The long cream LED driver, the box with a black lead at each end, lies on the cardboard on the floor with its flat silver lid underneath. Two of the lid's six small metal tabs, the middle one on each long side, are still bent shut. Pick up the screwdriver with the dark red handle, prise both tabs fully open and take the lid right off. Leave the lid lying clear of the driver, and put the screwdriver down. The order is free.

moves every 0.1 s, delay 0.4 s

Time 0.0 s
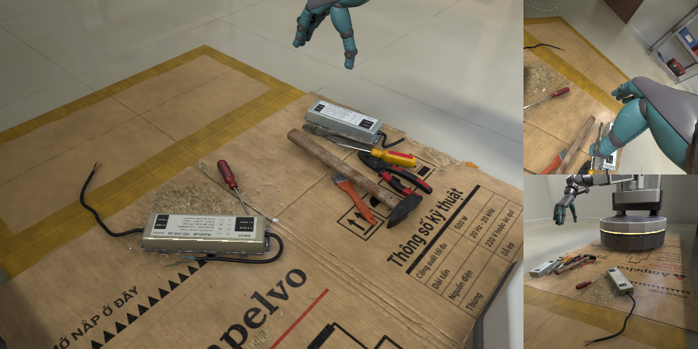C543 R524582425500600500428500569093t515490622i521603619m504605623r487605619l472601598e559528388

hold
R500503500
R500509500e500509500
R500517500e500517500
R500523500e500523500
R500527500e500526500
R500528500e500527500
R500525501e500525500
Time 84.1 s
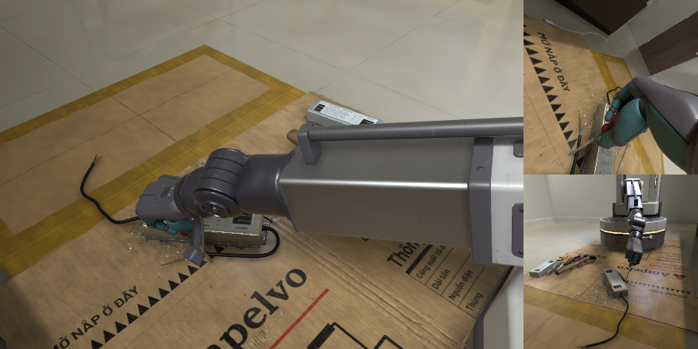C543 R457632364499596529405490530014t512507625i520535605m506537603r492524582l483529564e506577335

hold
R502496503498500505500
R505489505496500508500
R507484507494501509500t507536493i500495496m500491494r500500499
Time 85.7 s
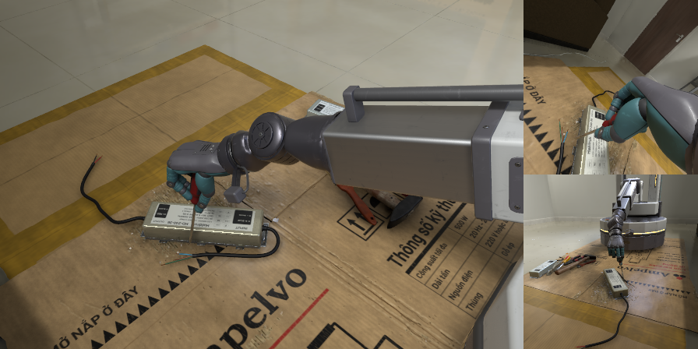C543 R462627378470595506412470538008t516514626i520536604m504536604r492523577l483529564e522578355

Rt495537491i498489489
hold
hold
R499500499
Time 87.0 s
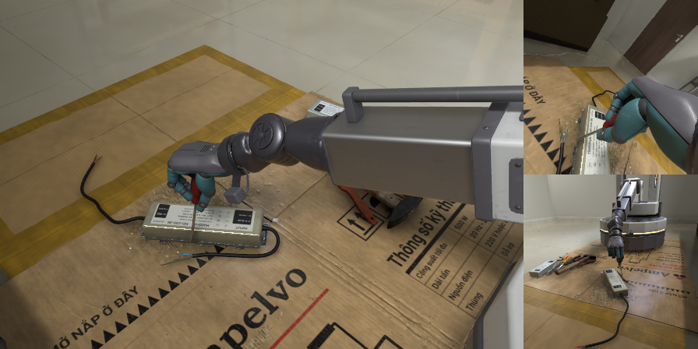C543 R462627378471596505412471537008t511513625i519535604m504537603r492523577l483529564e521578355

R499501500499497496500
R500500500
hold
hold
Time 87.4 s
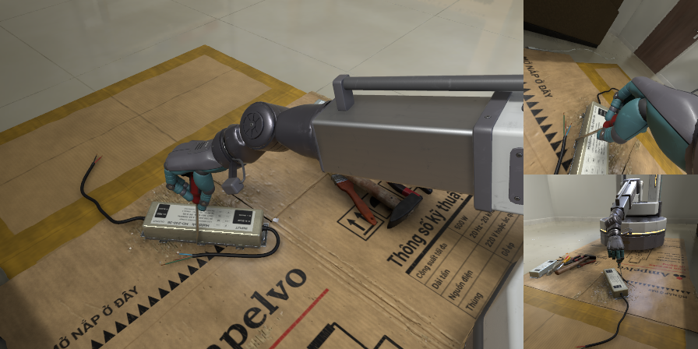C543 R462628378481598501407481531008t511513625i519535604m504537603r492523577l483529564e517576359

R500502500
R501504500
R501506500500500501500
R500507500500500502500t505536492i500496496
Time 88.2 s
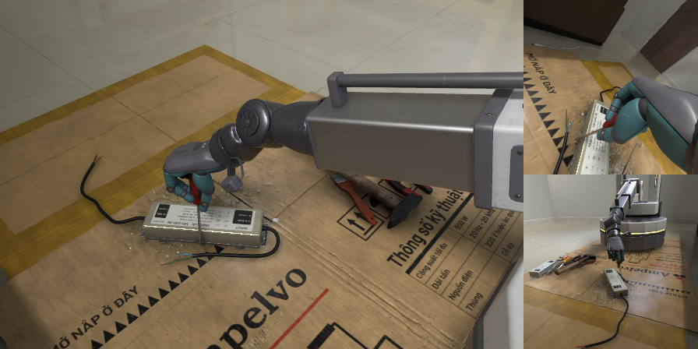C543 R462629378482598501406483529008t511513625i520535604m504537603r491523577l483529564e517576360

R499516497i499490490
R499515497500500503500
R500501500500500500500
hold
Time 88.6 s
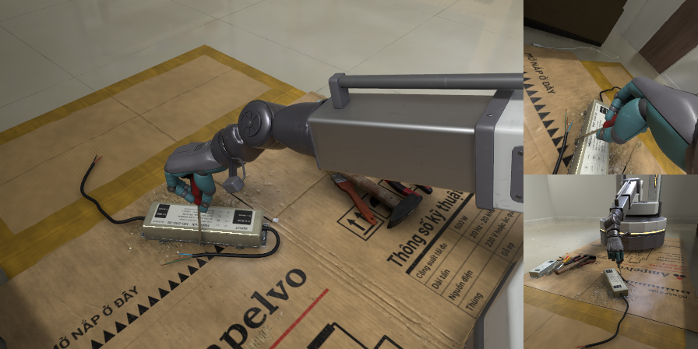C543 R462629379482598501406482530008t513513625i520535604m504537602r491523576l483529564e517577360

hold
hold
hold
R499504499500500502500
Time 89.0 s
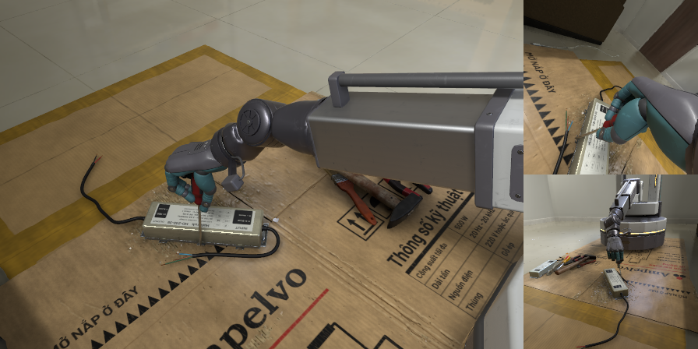C543 R462629379483599500406484530008t513514625i520535604m504537603r491523577l483529564e517576360

R499506499
R499508499500500503500
R499511498
R499516498500501504500
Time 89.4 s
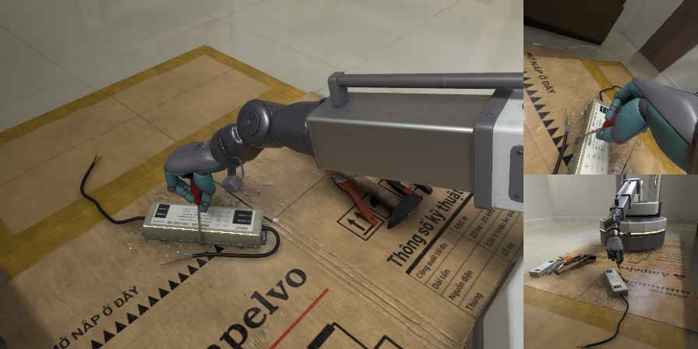C543 R462629379482598501406483530008t513513625i520535604m504537603r491523577l483529564e517576360

R498521497501501504500
hold
R500502500500500500500
hold
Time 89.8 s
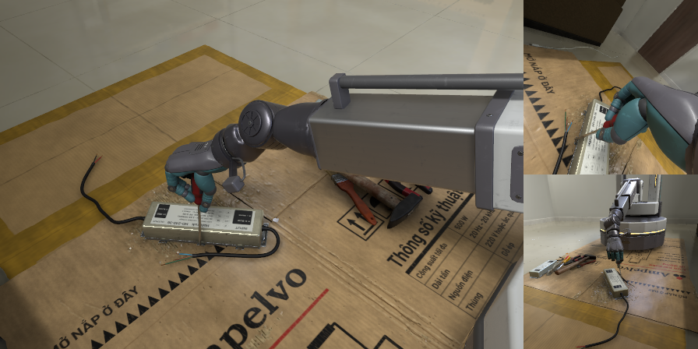C543 R462629379481598501407481531008t513513625i520534603m504536602r491523576l483529564e518577360

hold
hold
hold
R499501499
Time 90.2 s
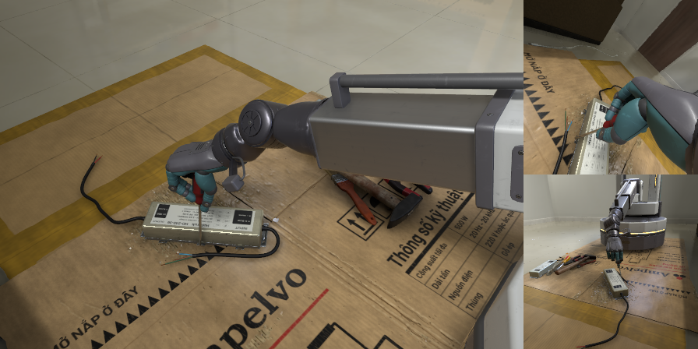C543 R462629379482598500406483531008t513513625i520535603m504536602r491523577l483529564e517577360

R498499497503503499500
R496497495505505497500
R496496495505509496500
R498496497505512497500
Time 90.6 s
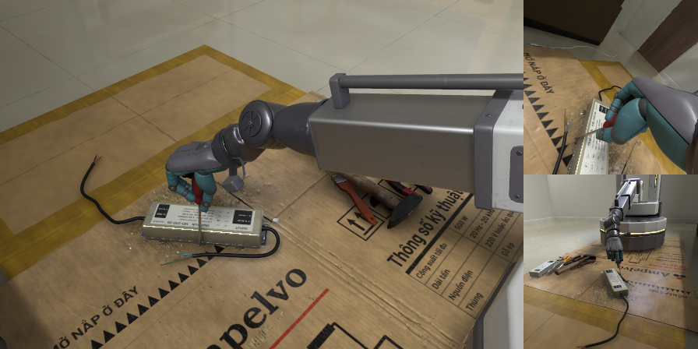C543 R462629379482598501407482531008t513513625i520535604m504536602r491523577l483529564e518577360

R500497499504514498500
R501498500503516498500
R500499501502518499500
R500500501502518499500
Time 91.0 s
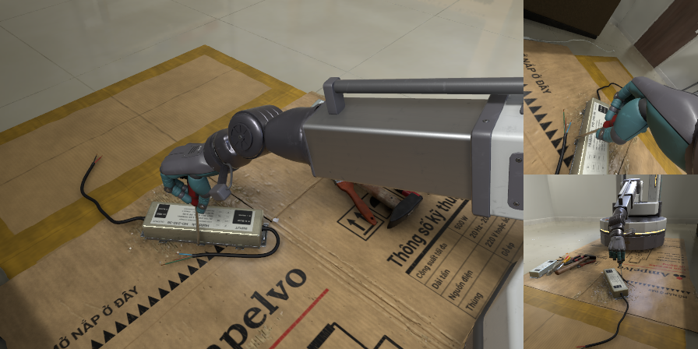C543 R461628378487599509410485541008t513513625i520535604m504536603r491523577l483529564e514575353

R501500501502518499500
R501500501503518499500
R501500502503518499500
R501500502503517499500
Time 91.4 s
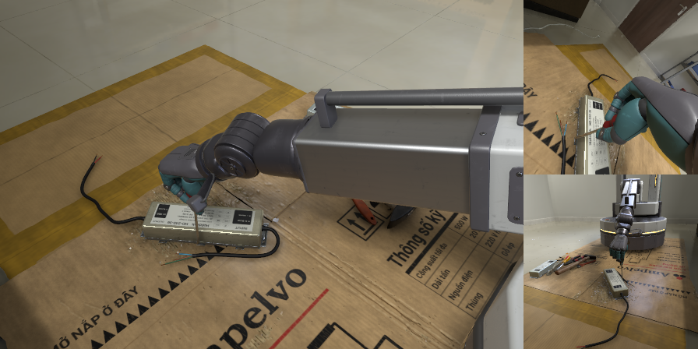C543 R462628378492599515422485561008t513513625i520535604m504536603r491523577l483529564e510574346

R501499501502516499500
R500499500502513499500
R500500500501509499500
R501501501501506499500
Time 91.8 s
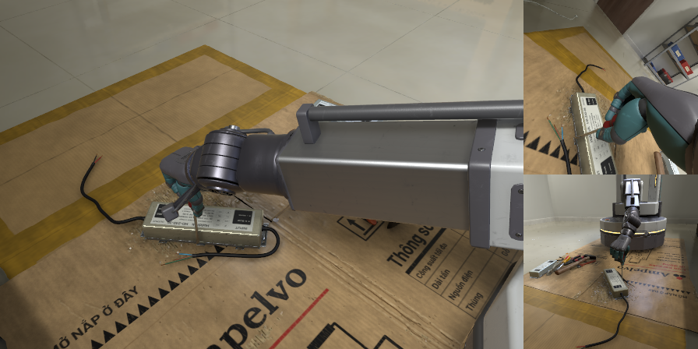C543 R463628379498598520439483578008t513513625i520535604m504536603r491523577l483529564e505575340

hold
R500500500
hold
hold
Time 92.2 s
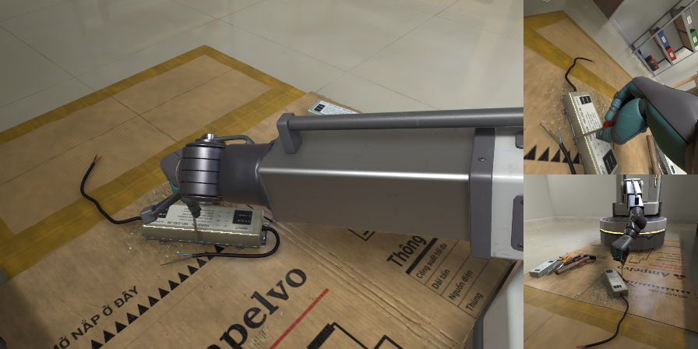C543 R463628379502598522451482585008t513513625i520535604m504536603r491523577l483529564e501575337

R502500500
R504501500
R504503500
R501505500
R500506500
R500506500
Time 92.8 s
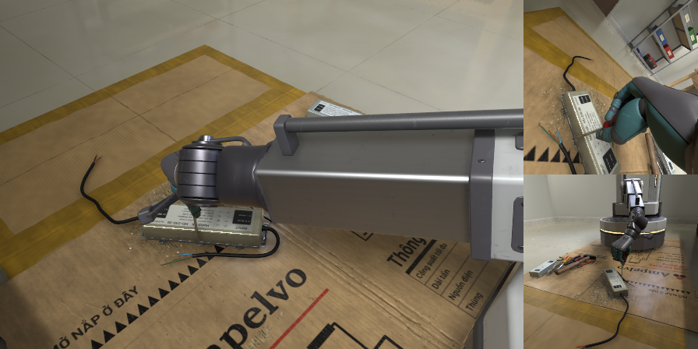C543 R464628379503597522451482586008t513513625i520535604m504536603r491523577l483529564e501576337

hold
hold
R499506502499497501500
R498509504498494501500
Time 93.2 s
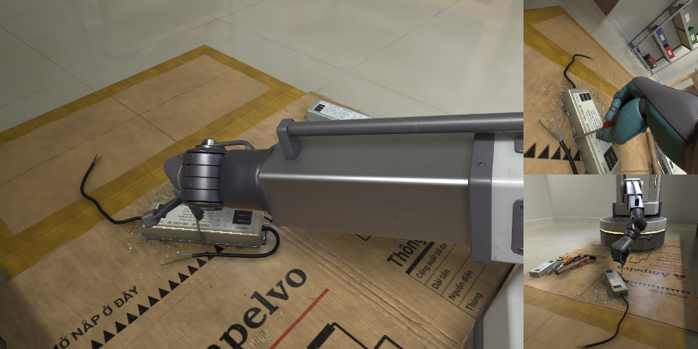C543 R464630379503597522451482585008t513513625i520535604m504536602r491523577l483529564e501577337

R498509503498490501500
R498509502498487502500
R498510501498484503500
R499510500499482503500
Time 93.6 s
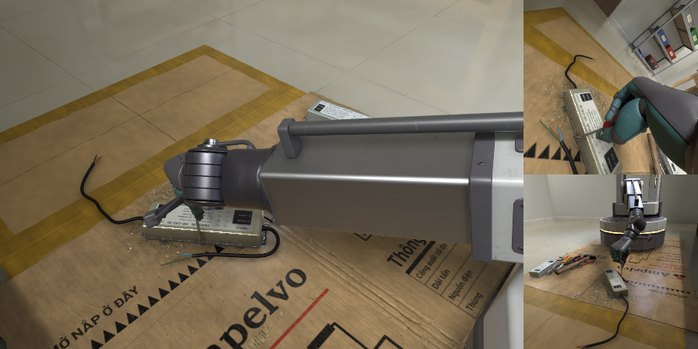C543 R464630380501598521448483584008t513513625i520535603m504536602r491523577l483529564e502577338

R499510499500481503500
R499510498500480503500
R500510498500480504500
R500510497501480504500i499496497
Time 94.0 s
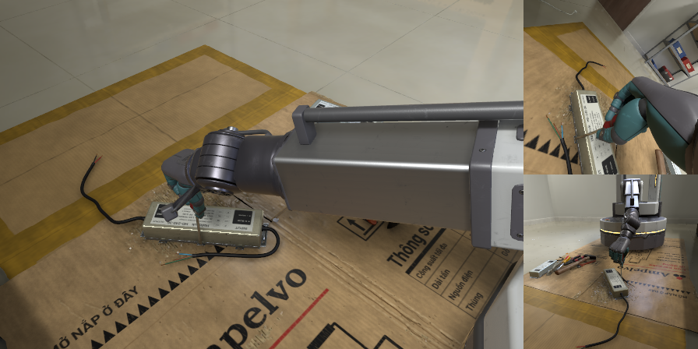C543 R463630380497599517431486571008t513513625i520535603m504536602r491523577l483529564e507576343

R500510497501480504500t501537492i499494495
R500510497500480503500t498537492i499492493
R499510497500480504500t494537491i499490491
R498510497500479504500t490537491
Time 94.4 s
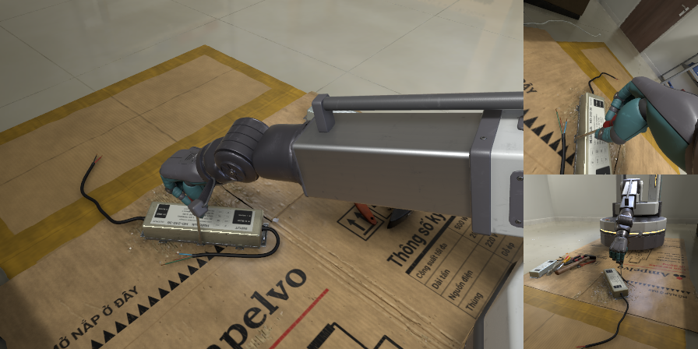C543 R462630378491599515414485549007t516513625i520535603m504535602r492523577l483529564e513576349

R498510497500480504500t488538490i499490490
R498509497500482504500
R498509497500487504500
R498509498500492504500
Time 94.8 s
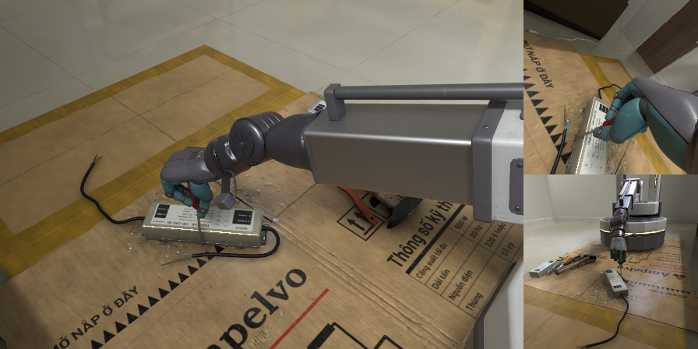C543 R462630377486598511404483524006t520514625i520535604m504534601r492523577l483529564e516577355

hold
hold
R499509500499498503500
hold
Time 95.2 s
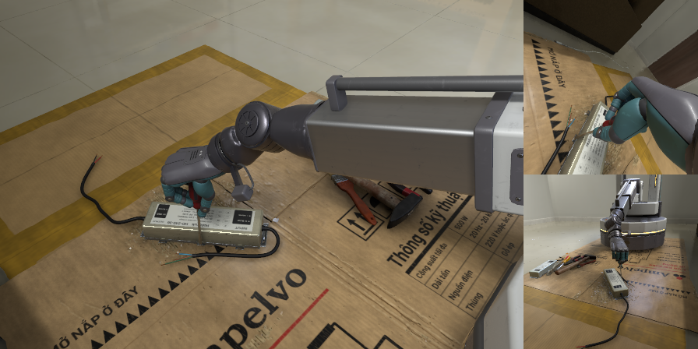C543 R462630376483598509402482507007t519513625i520535603m504534600r492523577l483529564e517577360

hold
R498507500501503502500
R498505500502507501500
R498503500502512500500
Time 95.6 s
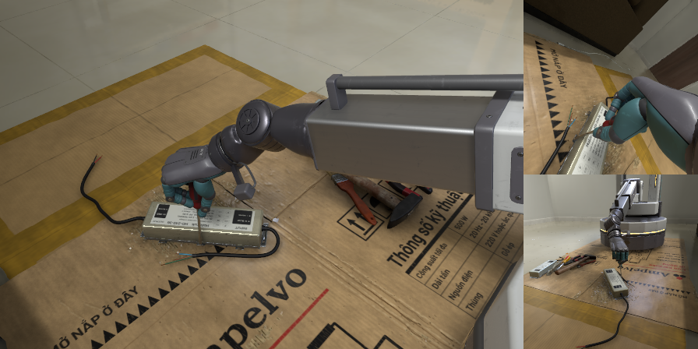C543 R462630376482598508402482506007t519513625i520535604m504534600r492523577l483529564e517577360

R499500500502515500500
R499499501502517500500
R499498502502518500500
R499498502502518500500
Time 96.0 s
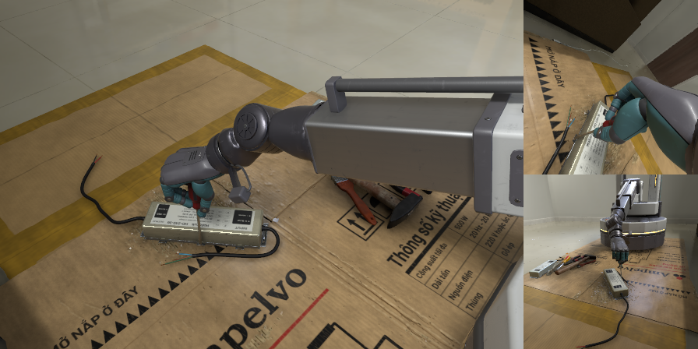C543 R461630376485598511403484516007t518513625i520535604m504535601r492523577l483529564e516577357

R500499502501518500500
R500500503501519500500
R501499503501519500500
R501498503501518500500
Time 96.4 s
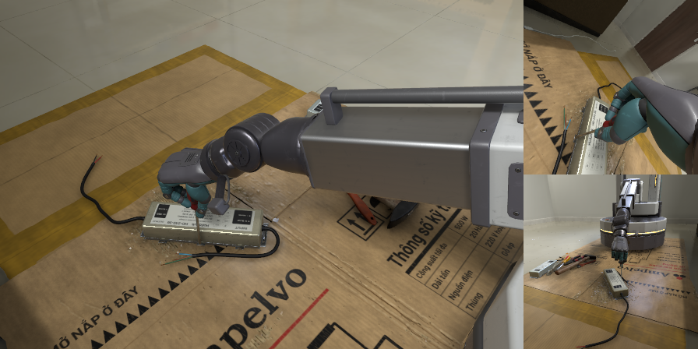C543 R461630377490598516409484539007t516513625i520535604m504536601r492523577l483529564e513576349

R501496503501518500500
R502496503500519500500
R502496502500519500500
R502498502500519500500
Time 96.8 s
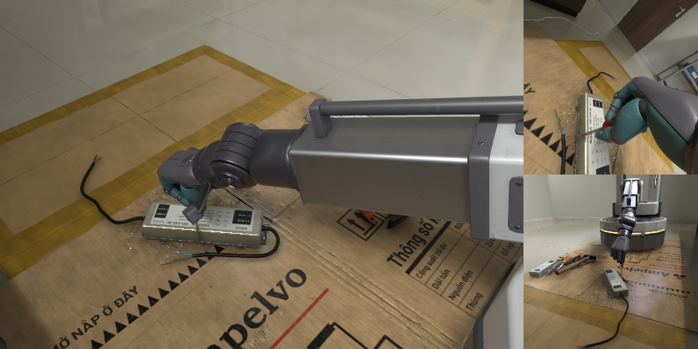C543 R462629378495598519423484561007t515514625i520535604m504536601r492523577l483529564e509576343

R503499502501519500500t501536492i500497497
R503500502501518499500t500536492i500494495
R503500502500518499500t499536491i499492492
R502501502500518500500t495536491i499489490
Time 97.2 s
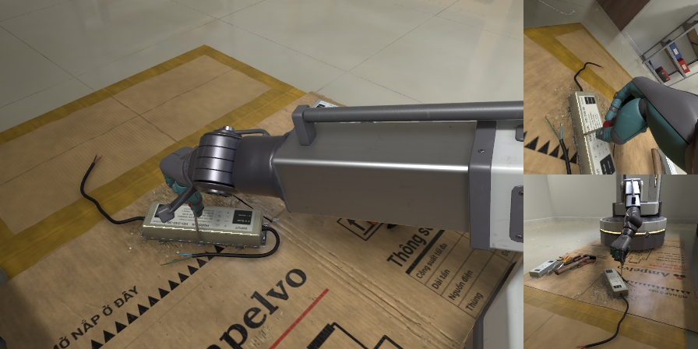C543 R463628379500598520442484580007t514514625i520535604m504536601r492523577l483529564e504575339

R502501501500518500500t493537491i499489489
R503500501500517499500t491537490i498489488
R503500501500515499500
R502500501500511499500
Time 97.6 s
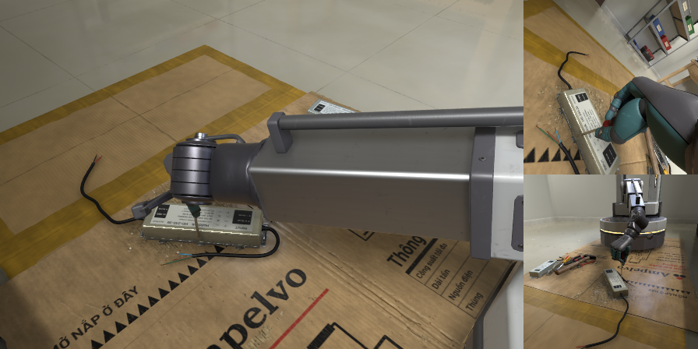C543 R464628380506598520465483592007t516514625i520536604m504536601r492523577l483529564e497575337

R501500500500507500500
hold
hold
hold
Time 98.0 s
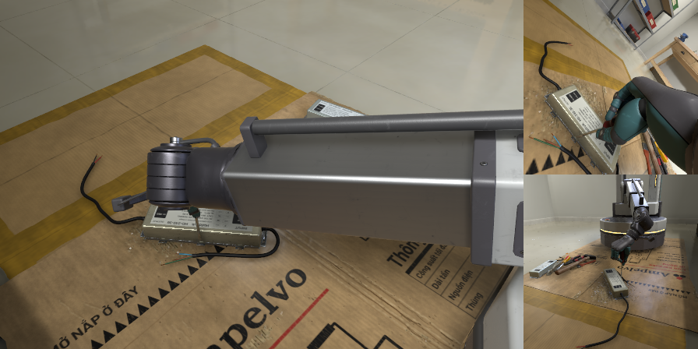C543 R466628380510598518485483597007t513514625i519535603m504536601r492523577l483529564e491575336

R500500501499504499500
R501500502498509499500
R501500502497512500500
R502500502497514500500t505535492i500497497
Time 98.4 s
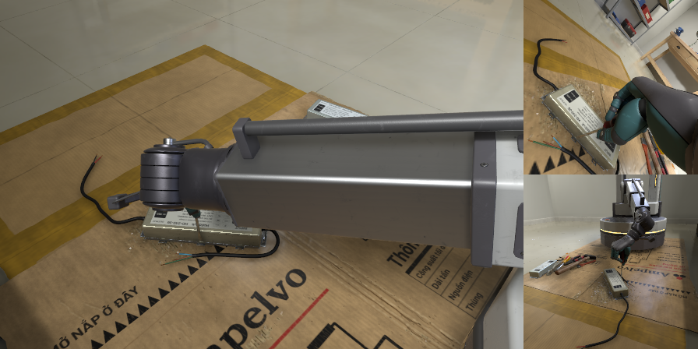C543 R466628380511598518488483598007t512514625i519535603m504537601r491523577l483529564e490575336

R502501502497513500500t506535492i501495496
R502501502498510500500t506535493i501493494
R502503501499506500500t503534492i501490491
R501505500499504499500t500534492i500490490
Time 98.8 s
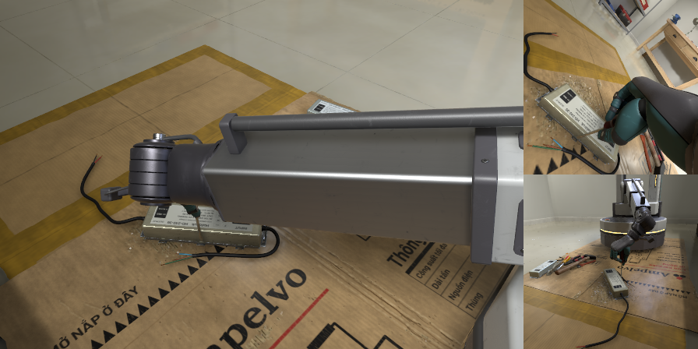C543 R466628381513598513503487599007t511514625i519535603m504537602r491524577l483529564e485575338

R500506500500503499500t498534492i498490490
R500507500500502500500
hold
Rt503534493i500496498
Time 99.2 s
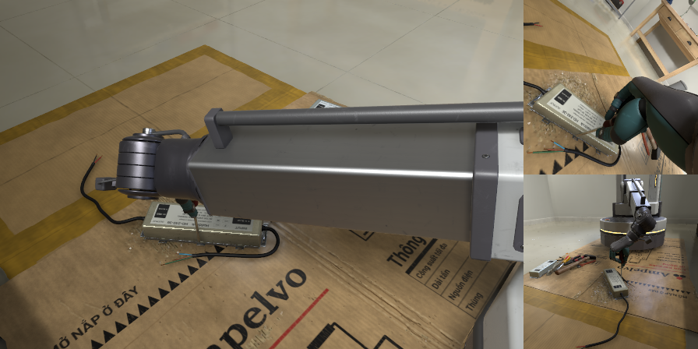C543 R467629381515598510514488598007t514514625i520535604m504537602r491523577l483529564e482575340

Ri499494496
Rt502534493i499492494
Rt501534492i499490490
R501503500t500534492i499489489
